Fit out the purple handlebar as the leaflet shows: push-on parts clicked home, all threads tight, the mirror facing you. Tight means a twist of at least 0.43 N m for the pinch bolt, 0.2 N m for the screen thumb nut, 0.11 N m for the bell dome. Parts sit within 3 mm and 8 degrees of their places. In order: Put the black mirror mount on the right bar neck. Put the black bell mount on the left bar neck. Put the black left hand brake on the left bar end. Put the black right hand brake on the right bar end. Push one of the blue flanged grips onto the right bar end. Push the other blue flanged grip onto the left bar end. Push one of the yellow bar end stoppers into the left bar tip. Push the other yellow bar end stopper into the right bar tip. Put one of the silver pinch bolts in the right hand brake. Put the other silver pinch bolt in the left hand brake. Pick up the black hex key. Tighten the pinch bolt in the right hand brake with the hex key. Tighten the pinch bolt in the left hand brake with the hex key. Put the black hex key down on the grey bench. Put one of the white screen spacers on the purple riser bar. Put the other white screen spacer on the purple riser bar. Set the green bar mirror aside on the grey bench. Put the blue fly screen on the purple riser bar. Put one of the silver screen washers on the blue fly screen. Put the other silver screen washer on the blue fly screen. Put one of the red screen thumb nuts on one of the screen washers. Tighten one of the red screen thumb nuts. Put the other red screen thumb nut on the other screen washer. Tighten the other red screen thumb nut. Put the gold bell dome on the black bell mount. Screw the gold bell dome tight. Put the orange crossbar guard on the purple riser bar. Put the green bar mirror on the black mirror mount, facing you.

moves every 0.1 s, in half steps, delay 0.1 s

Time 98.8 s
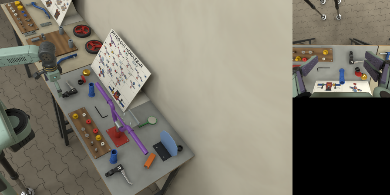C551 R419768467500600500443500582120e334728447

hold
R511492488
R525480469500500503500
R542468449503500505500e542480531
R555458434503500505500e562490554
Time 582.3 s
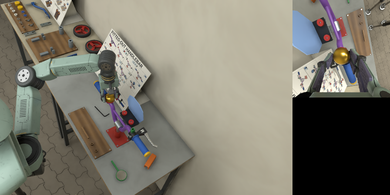C551 R491753449507600504402508484049e403728444

R503500503509618505500
R503500503510620506500e501496498
R503500503510616506500e501498498
R503500503510614504500
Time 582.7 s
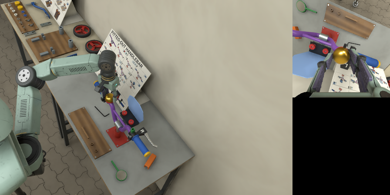C551 R491753450507600504418503557049e404728444

R502500501507610504500
R502500501506572502500
hold
hold
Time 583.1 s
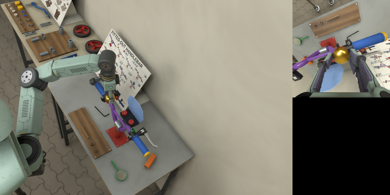C551 R491753450507600504476498597049e406732446

R502500501503500500500
R502500501503500500510
hold
hold
hold
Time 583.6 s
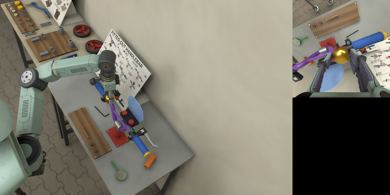C551 R491753450507600504477497597053e406732446

R500500500500492500500
R500500500496452499500e491480492
R500500500493408496500
R500500500492388493500
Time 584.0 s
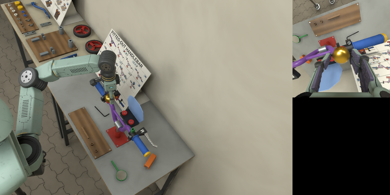C551 R491753450507600504463498593059e405731445

R500500500492382493500
R500500500491382495500
R500500500491384495500e486458477
R500500500492384493500e486470482
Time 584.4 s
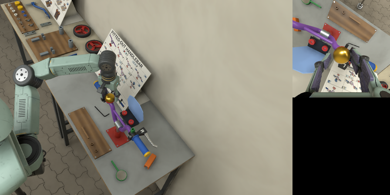C551 R491753450507600505406505534059e402723442

R500498500492384493500e494486492
R500500500491384492500e499504502
R499500502491384495500e497502500
R499500502491384495500e500504503
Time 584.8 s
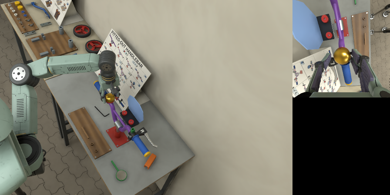C551 R491753450508600505414509450059e401719440

R500500500492384493500e498494496
R500500500492384493500e498500499
R500500500491384495500e500500500
R500500500491384495500e502502501
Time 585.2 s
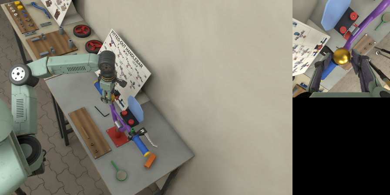C551 R491753450508600505482507402059e400719439

R500500500491382495500e502502501
R500500500492384493500e500498500
R500500500492384493500e500504503
R500500500491382495500e500496497
